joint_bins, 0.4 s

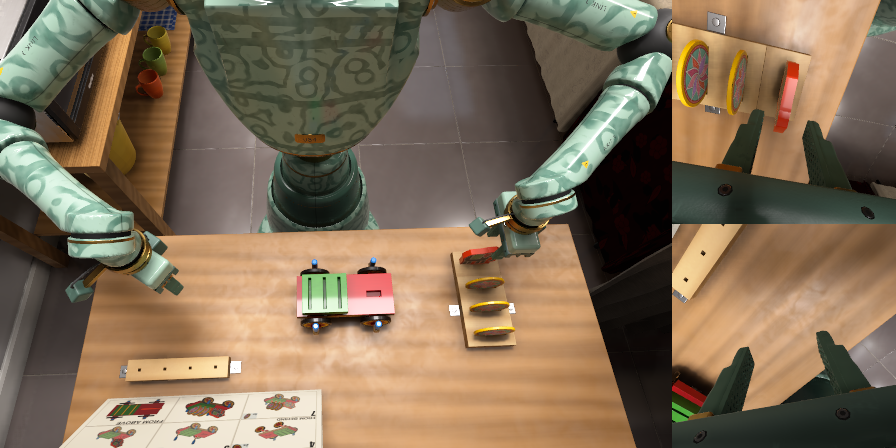R joints 54 53 -61 111 104 -114 120, 420 -266 169, 0 1 -100, -53 -85 -1, 60. L joints 48 77 -71 119 93 -86 -20, 337 374 128, -1 1 -100, -100 -2 1, 38. Torso joints 380. Base. Camera 640 38 885, -42 2 -91, 1 100 1

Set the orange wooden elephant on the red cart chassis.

128 128 128 128 128 128 128 139 120 120 125 120 114 138 127 88 128 128 128 128
